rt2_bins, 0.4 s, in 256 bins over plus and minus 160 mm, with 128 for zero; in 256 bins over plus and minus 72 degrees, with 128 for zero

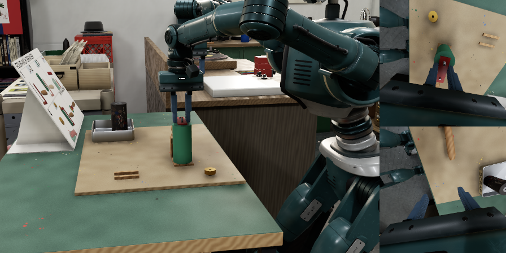R 402 -169 192, 0 0 -100, 100 0 0, 72. L 453 55 130, 0 0 -100, 100 0 0, 23. Base. Camera 606 1238 427, -14 -96 -26, -99 15 -1

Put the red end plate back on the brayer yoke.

0 128 128 128 128 128 128 89 128 128 128 128 128 128 149 128 128 128
